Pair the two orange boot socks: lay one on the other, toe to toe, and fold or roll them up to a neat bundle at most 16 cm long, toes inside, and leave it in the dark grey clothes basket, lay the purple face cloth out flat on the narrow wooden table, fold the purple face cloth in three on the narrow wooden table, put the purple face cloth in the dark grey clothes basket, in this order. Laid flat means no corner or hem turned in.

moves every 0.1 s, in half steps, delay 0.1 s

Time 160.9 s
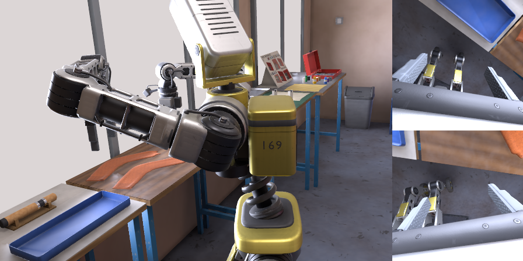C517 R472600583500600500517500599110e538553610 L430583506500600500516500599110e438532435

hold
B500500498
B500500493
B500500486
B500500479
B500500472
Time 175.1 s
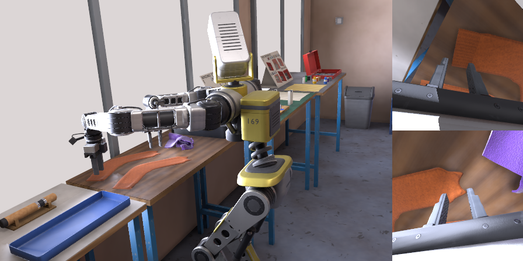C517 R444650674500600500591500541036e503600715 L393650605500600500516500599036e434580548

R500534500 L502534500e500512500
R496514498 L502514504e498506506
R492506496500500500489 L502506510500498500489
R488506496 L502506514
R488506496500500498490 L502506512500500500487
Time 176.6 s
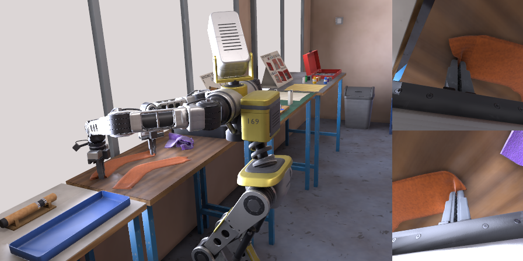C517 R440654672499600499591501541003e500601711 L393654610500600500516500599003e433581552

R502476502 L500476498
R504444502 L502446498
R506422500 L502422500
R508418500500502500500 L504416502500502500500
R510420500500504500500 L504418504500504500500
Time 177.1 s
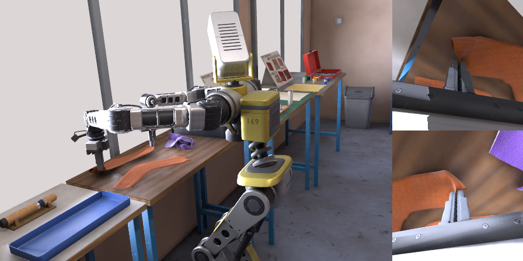C517 R441641672499600499591501541003e500596713 L394641610500600501516500599003e434578550

R514424496500504500500e500454508 L504422504500504500500
R520428493500504500500e500442508 L508430500498504500500
R524436491500506498500e506436510 L514438498498506500500e502488498
R530450485500506498500e508450508 L520450493500506500500e506478488
R537468479500504500500e510462510 L526470485500504500500e511474478
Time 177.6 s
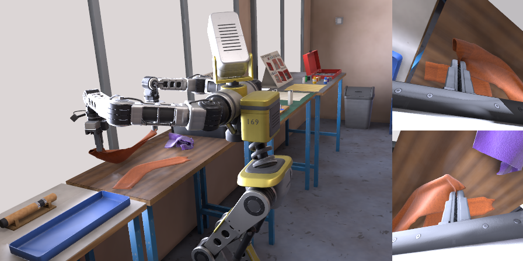C517 R447621670499600500593501536003e501580716 L397621610500600500521500598003e435569548

R545510469500504500500e512484512 L537510475
R551548461e510512512 L545548465500502498500
R547558461e506526508 L543558465500502498500
R537548469 L537548469
R533540473 L535540471
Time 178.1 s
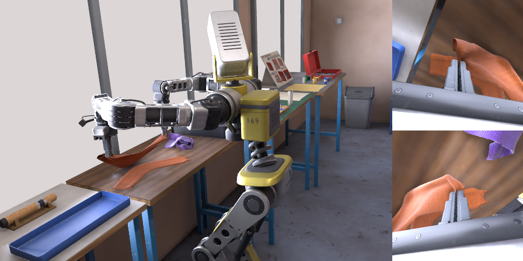C517 R458629662499600500594501535003e503581718 L407629602500600500523500597003e439571539

R531536473 L531536473
R531540471 L533540473
R533540471 L533542471
R535542471 L535542469
R535542469 L535540469
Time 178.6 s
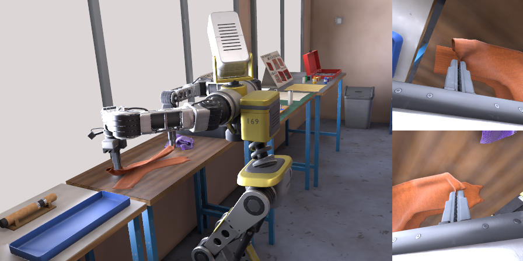C517 R467641653499600500594501535003e502588717 L417641594500600500523500597003e444577527

R537544467 L537544469
R537544467 L539546467
R535540471 L535540471
R527530477 L525530477
R516518488 L512518484
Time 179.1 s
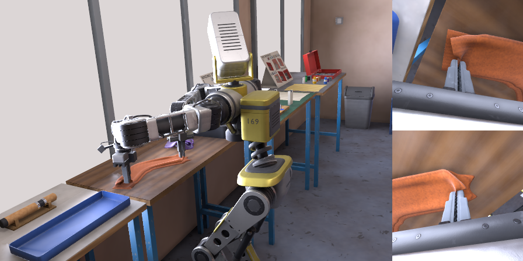C517 R477651645499600500594501535003e501594714 L426651586500600500523500597003e450581519

R508508498500500500524 L504508492500500500523
R510502504 L498500490
R516496506500500498530 L496496484500500500529
R520492507 L495494480
R520492507500500500500 L495492480
